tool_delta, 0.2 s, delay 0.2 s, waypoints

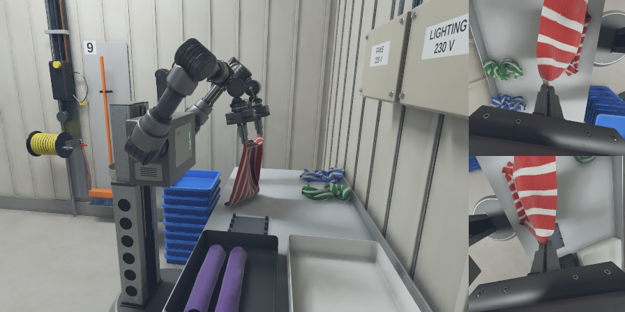R 45 241 1181, 19 98 -3, 95 -19 -25, 3. L 123 244 1386, 19 98 -3, -90 19 39, 2. Base. Camera 558, 0 25 97, 100 -1 0

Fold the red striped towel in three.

R503517425486501493502 L485510418513498484498 B500500501
